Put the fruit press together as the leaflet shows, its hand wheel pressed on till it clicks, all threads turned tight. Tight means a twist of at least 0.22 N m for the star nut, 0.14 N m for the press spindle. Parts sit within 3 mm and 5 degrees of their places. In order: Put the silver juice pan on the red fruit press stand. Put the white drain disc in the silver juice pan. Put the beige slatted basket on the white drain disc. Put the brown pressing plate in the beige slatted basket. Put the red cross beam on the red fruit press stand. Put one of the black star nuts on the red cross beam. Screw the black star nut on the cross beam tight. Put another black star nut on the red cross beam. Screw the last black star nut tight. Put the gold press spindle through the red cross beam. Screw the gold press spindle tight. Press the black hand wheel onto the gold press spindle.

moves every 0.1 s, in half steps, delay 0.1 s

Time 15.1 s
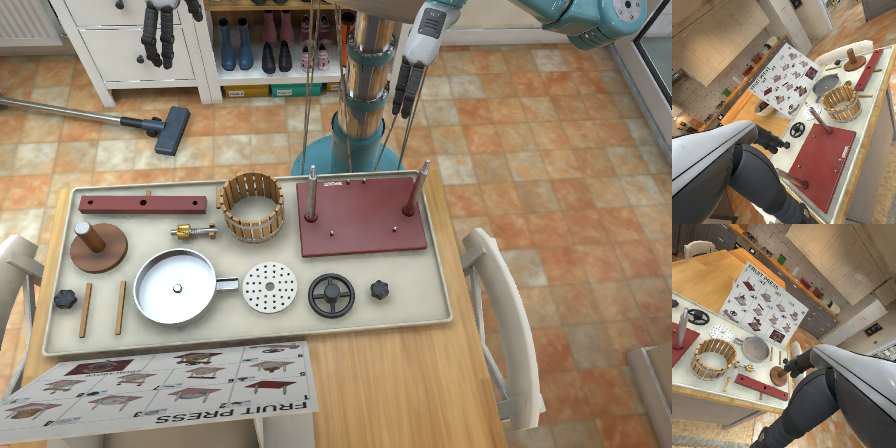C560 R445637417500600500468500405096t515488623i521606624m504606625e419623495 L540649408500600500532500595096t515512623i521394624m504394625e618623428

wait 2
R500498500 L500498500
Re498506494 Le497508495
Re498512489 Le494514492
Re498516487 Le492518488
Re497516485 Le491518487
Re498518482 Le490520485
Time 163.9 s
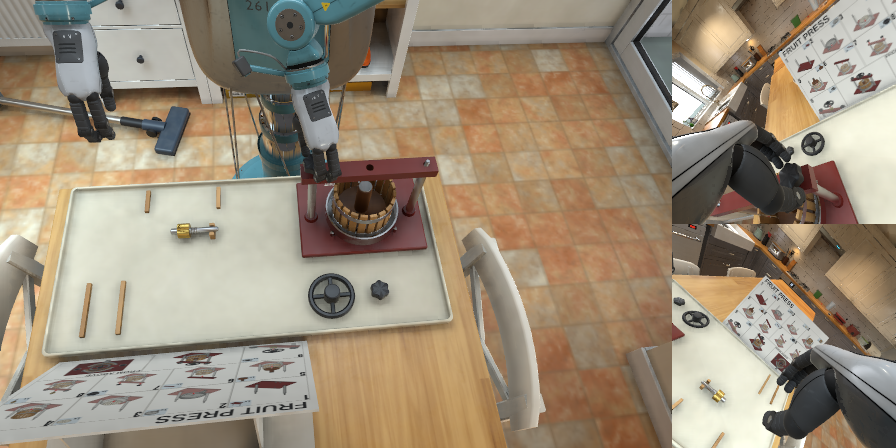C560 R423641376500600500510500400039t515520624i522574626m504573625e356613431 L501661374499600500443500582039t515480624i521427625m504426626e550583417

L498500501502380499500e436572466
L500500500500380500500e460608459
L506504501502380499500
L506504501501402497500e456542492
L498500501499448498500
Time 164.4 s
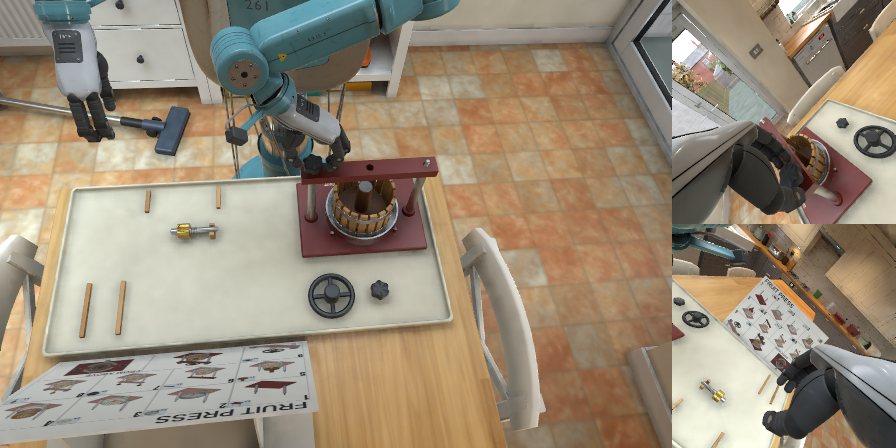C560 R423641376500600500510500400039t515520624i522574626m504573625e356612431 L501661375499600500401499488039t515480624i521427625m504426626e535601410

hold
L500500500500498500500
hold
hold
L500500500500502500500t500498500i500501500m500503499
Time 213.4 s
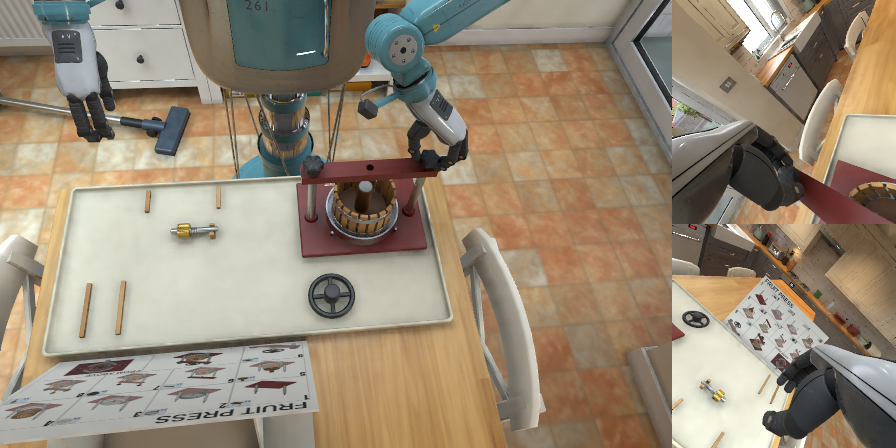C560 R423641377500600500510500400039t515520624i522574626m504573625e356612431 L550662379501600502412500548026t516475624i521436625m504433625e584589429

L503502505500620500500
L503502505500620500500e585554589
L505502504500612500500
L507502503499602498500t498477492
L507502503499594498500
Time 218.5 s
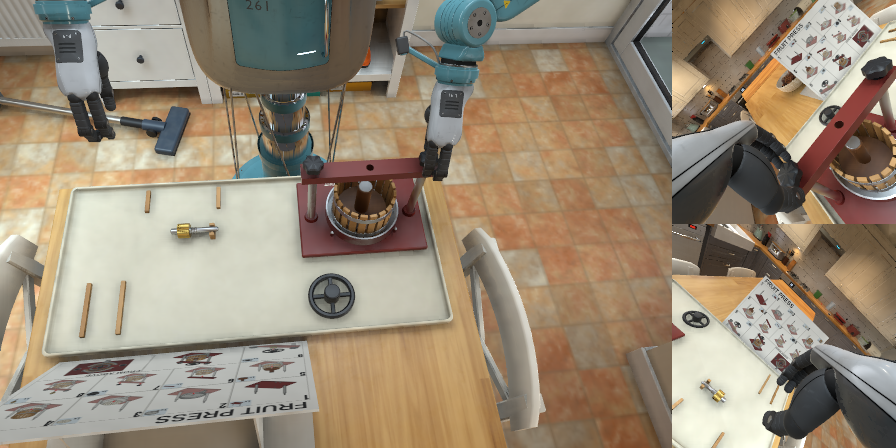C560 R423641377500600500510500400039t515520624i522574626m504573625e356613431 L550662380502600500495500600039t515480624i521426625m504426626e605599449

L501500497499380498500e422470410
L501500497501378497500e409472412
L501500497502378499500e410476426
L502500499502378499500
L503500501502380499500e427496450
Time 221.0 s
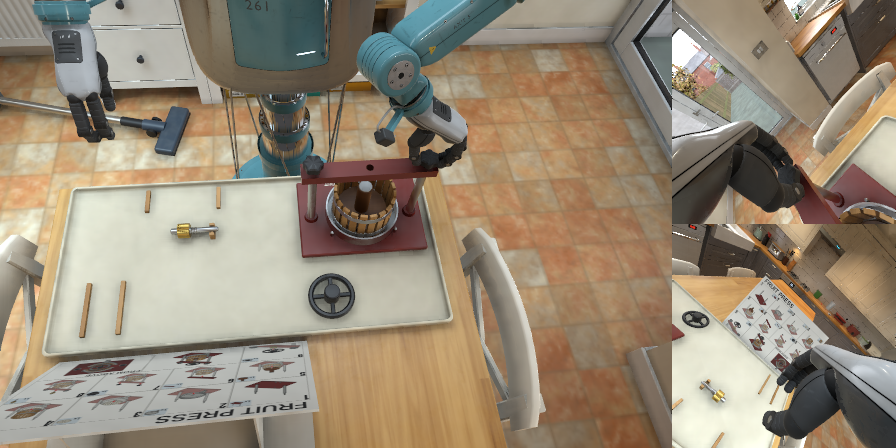C560 R423641376500600500510500400039t515520624i522574626m504573625e356612431 L550662379500600503400500509026t517476624i521436625m504434626e577590424

L499500503498612501500t499479495i500512497m500508497
L499500503500610500500t499477494i499513496m500509497
L501502504500610500500t498477493
L502502503500610500500
L505502504500608500500
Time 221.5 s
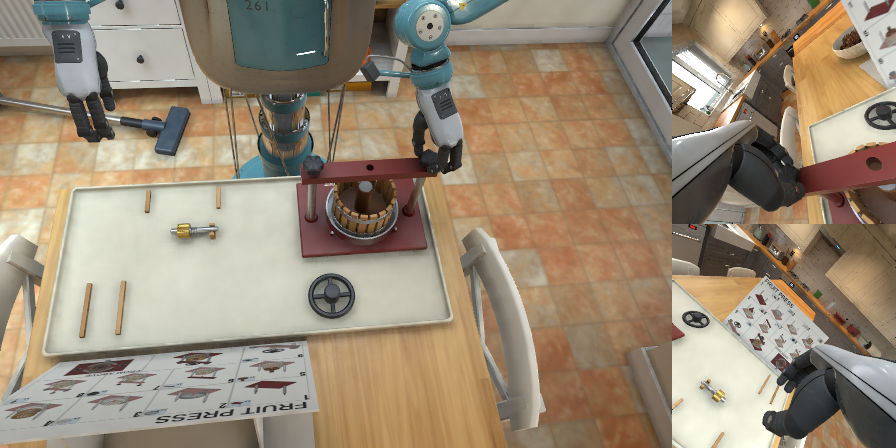C560 R423641376500600500510500400039t515520624i522574626m504573625e356613431 L549662380502600501455500589025t517476624i521436625m504435626e596592440

L505502504500604500500
L507502503501594502500
L508502502501584502500
L507502500501580502500t497479494i500514495m501510496
L509502499500580500500e510542500
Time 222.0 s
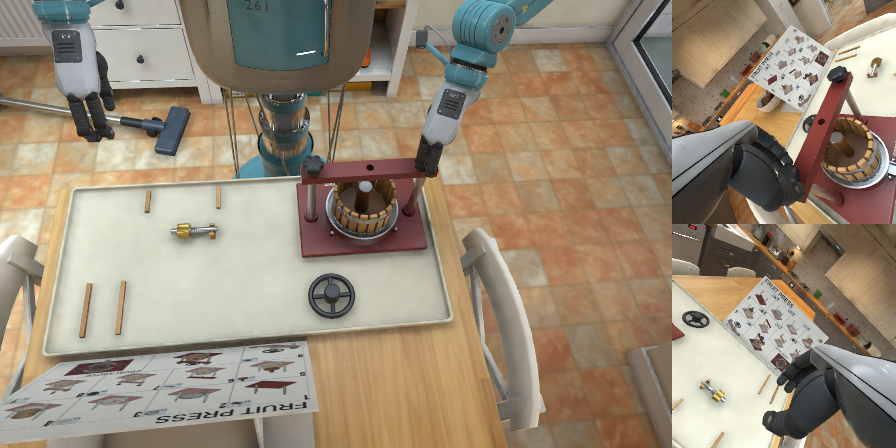C560 R423641377500600500510500400039t515520624i522574626m504573625e356613431 L549662380502600499541500591025t518475624i521435625m504434626e608601455

L509502499500580500500e505554487
L511502498501586502500t496478493e497552471
Re501502497 L509502496503598501500e481538450
L509502496503606501500e467526430
L508502494500610500500e455510424
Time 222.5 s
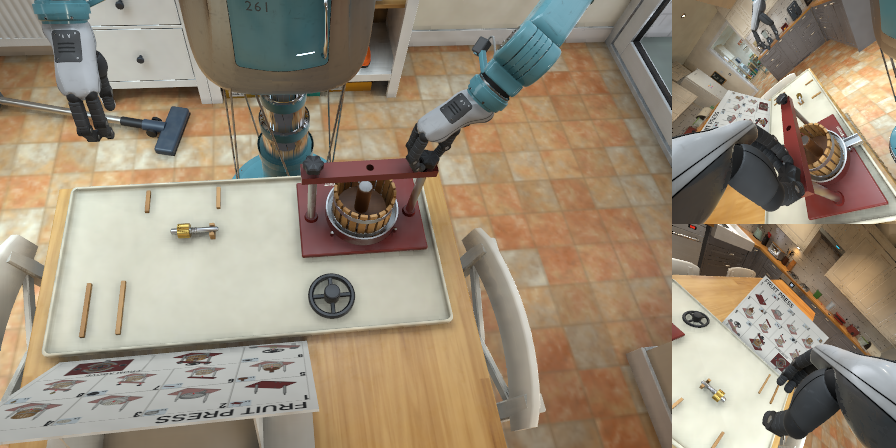C560 R423641377500600500510500400039t515520624i522574626m504573625e356613431 L550662381501600497593500536025t517475624i522435625m504434626e608612450

L508502494500612500500t495480494
L507502493500612500500
L506502491502612499500e425498418
L504502492502612499500e420488422
L503500491501610497500e422490435
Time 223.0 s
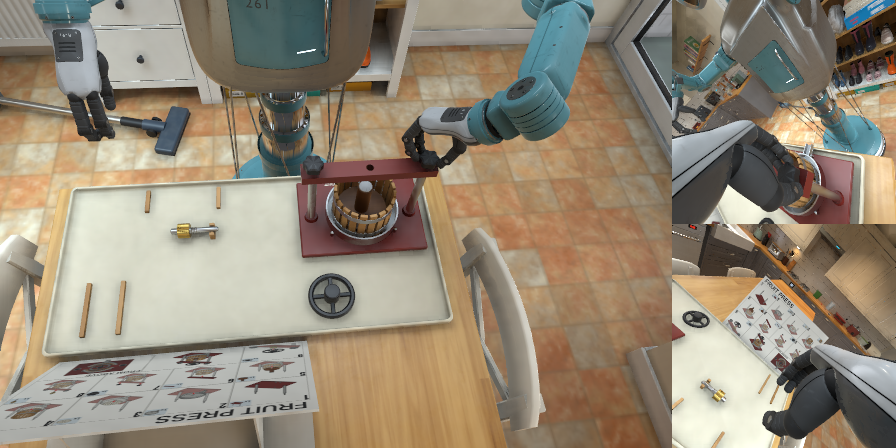C560 R423641377500600500510500400039t515520624i522574626m504573625e356612431 L551662381498600497580500440025t515474624i522435625m504433626e593614430

L502500492501610497500e425480447
L500500493501604497500e432460461
L498500494501584497500
L498500494502564499500e467474486
L497500495500550500500
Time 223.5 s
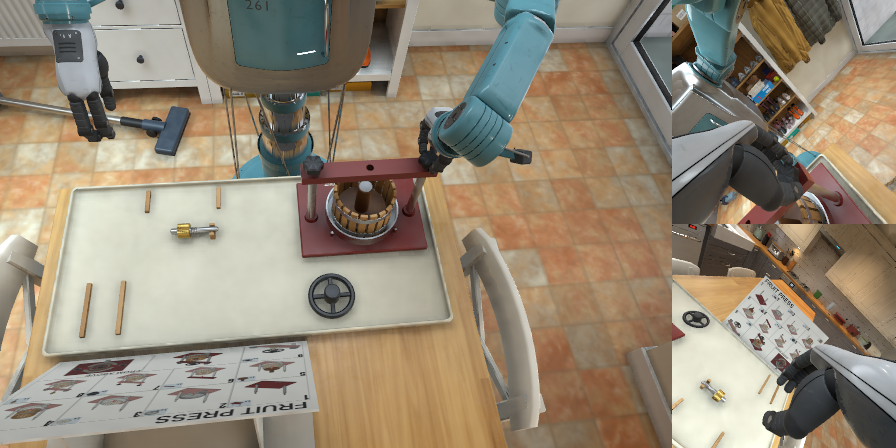C560 R423641377500600500510500400039t515520624i522574626m504573625e356612431 L551662380498600500501500400024t516473624i522435625m504433626e577608418

L495500496500538500500i499513496m501513495e484482494
L496500498500520500500
L496500498
Lt492482494
hold
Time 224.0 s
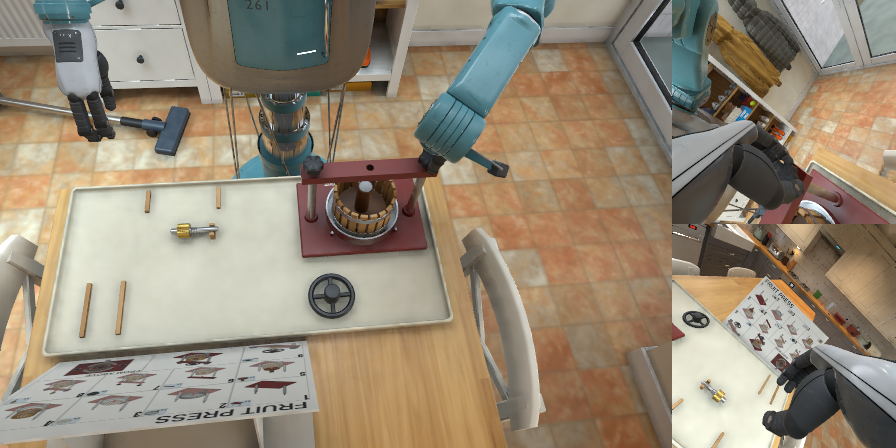C560 R423641377500600500510500400039t515520624i522574626m504573625e356612431 L552662380498600501475500403023t519472624i522436625m503433626e574604417

hold
L496500498500506500500t492479492i499515495m502515494
L496500498500512500500t493474490i498518493m502516493
L496500498500516500500t493473490i498519493m502517493
L496500498500516500500
Lt492473489e492490498
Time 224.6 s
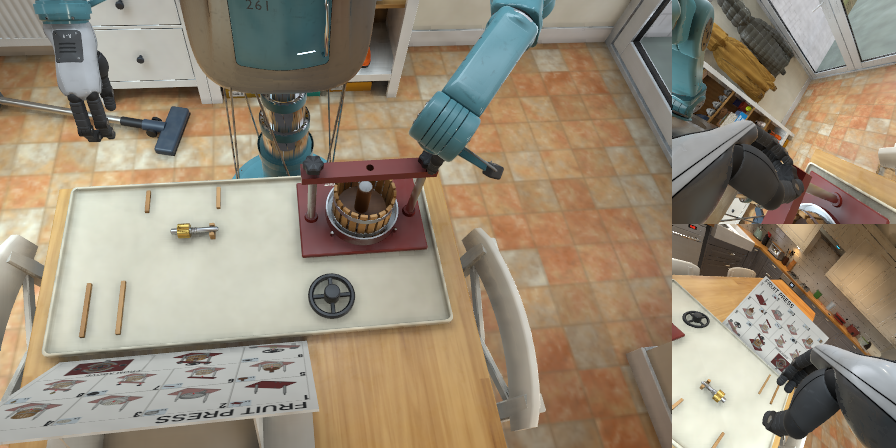C560 R423641377500600500510500400039t515520624i522574626m504573625e356612431 L552662380498600501467500405022t518472624i521437625m503433626e574604417

hold
hold
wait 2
L491498501499500498500t495486496i500509497m501509497
L489498502498498497500t501500500i500501500m500501500
L491500501499492498500t500501500i500499500m500499500
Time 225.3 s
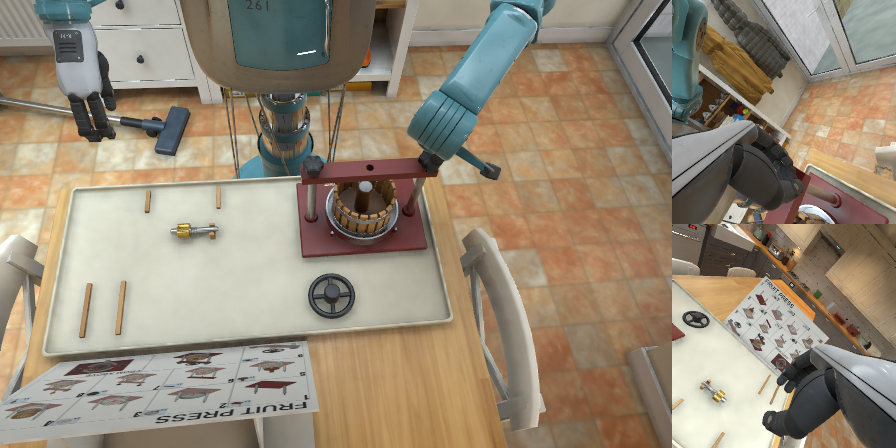C560 R423641377500600500510500400039t515520624i522574626m504573625e356612431 L552662380499600500465500406022t518472624i521437625m504433626e573603417

L493500500500482500500t499501500i500499500m500498500
L494500502500454500500t498501500i500499500
L494500502500424500500t498502500i499498500m500498500
Re499500498 L497500502501408502500t497507500i499493500m500494499e528510512
L498500501501404502500t497507500i499493500m500495499
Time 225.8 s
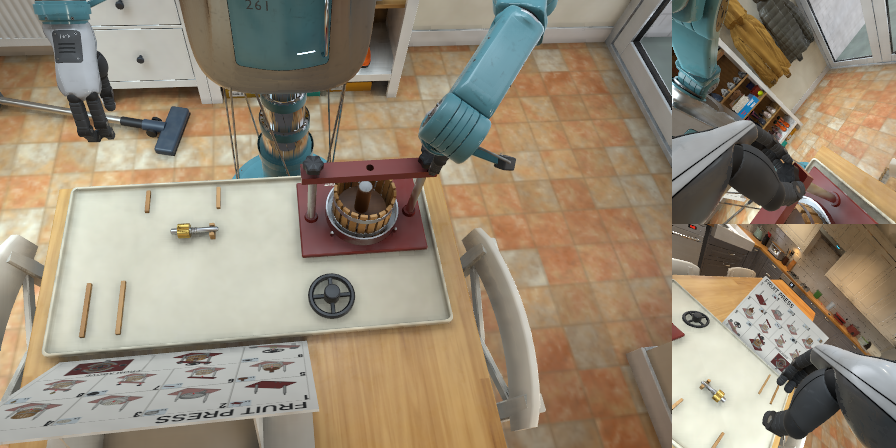C560 R423641377500600500510500400039t515520624i522574626m504573625e356612431 L551662380500600499496499400029t518475624i521432625m504430627e575604418

L500500500500404500500t498504500i500493499m500498499
Re499500498 L498500501501406502500i501498500e555500538
L499500503501406502500
L498498501501412502500
L500498500501444502500i500501500
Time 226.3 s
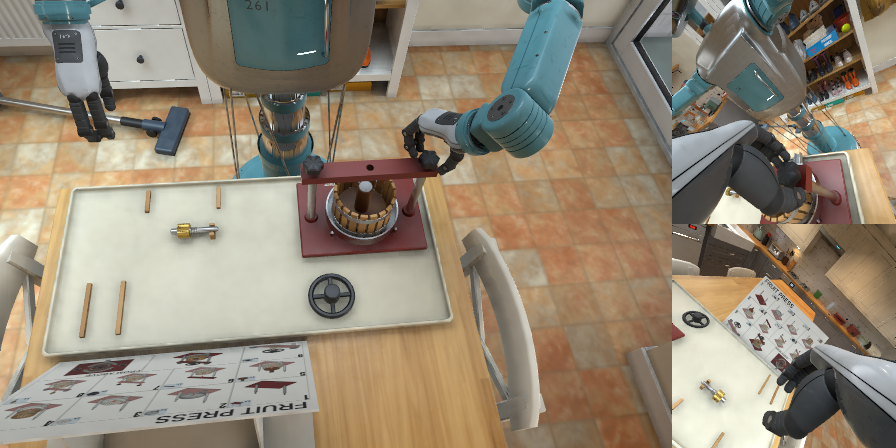C560 R423641376500600500510500400039t515520624i522574626m504573625e356612431 L551662380500600500573500432040t516481624i521425625m504426625e588605426

L500500500
hold
L500500500500500500500
L501500502e499492503
hold
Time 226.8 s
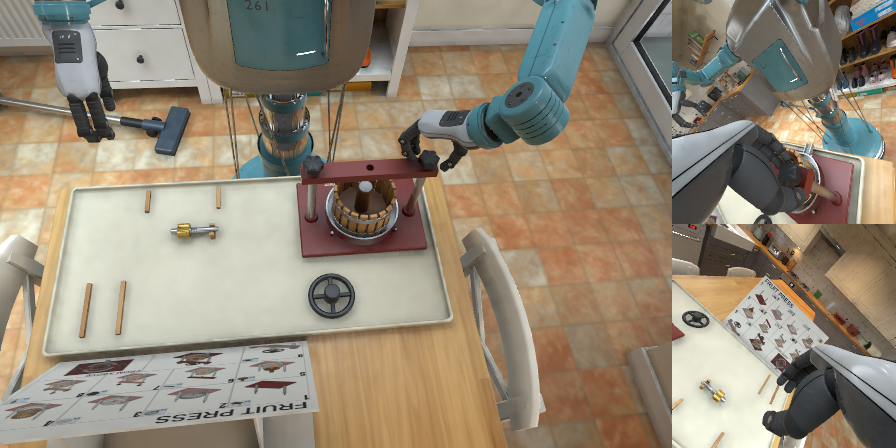C560 R423641376500600500510500400039t515520624i522574626m504573625e356612431 L550662380500600500588500452040t516481624i521426625m504426625e593605431

hold
hold
Lt499496500i500505500m500505500
hold
L500500500500502500500t500496500m500505500
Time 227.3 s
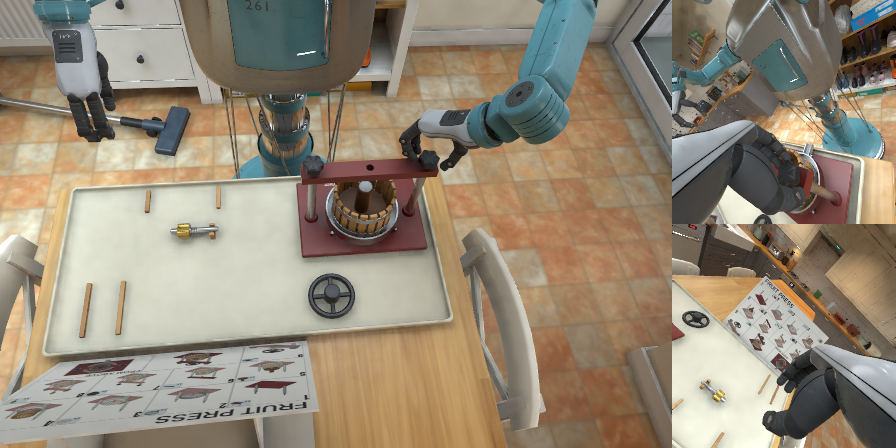C560 R423641377500600500510500400039t515520624i522574626m504573625e356612431 L551662381500600500588500452036t515479624i521428625m504428625e593604431

Lt500497500i500505500m500505500
Lt500497500m500501499
Lt500497500i500499500
Lt500496499i500504499m501503499
L502500499500504500500t501485496i499512497m501508498
L500500500500510500500t502475492i499520494m501512497
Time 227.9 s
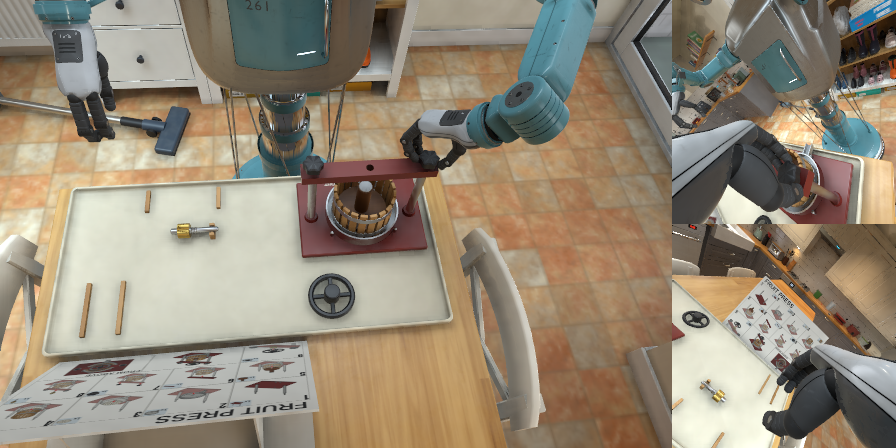C560 R423641377500600500510500400039t515520624i522574626m504573625e356612431 L551662381500600500587500451029t515475624i521431625m504431625e593604431

L500500500500516500500t503472490i499521493m500512496
L502500499500524500500t502472490m500512496
L502500499500530500500
L502500499499534498500
L502500499499534498500
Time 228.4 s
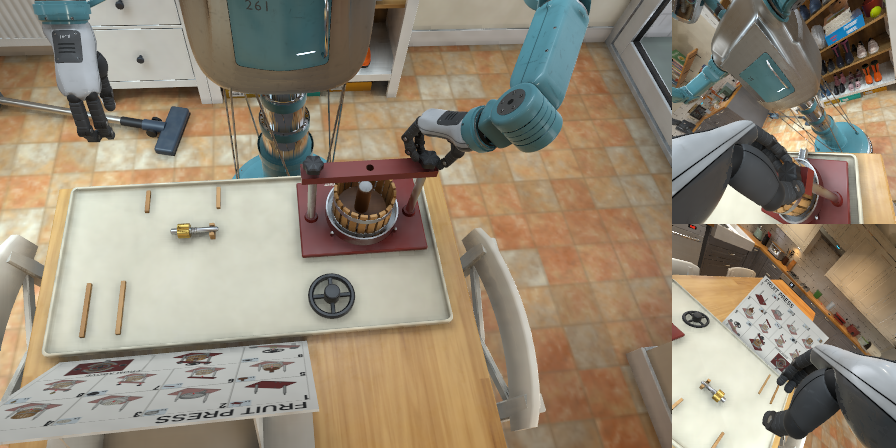C560 R423641377500600500510500400039t515520624i522574626m504573625e356612431 L550662381500600500576500435025t519473624i521433625m503434625e590605427

L503500501500536500500e476498483
L504500499500534500500t494472490i500521493m501509497
L504500499500522500500
hold
Lt491473490
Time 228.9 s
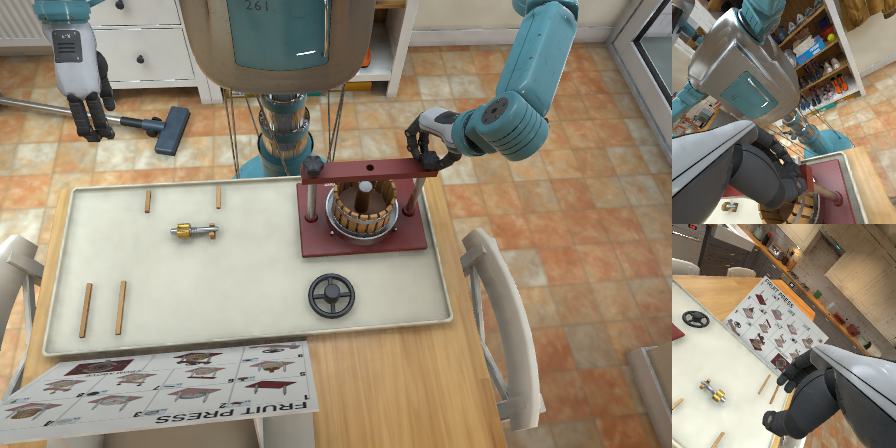C560 R423641377500600500510500400039t515520624i522574626m504573625e356613431 L550662381499600500558501419024t522472624i521434625m503434625e584605423

hold
hold
R504530488501500484500t500496500i500503500m500504500 Lt495486496i500510497m501506498
R509564474504502466500 Lt501500500i500501500m500501500
R513596462504502449500 Lt500501500i500499500m500499500
R518614456504502439500 Lt500501500i499498500m500499500
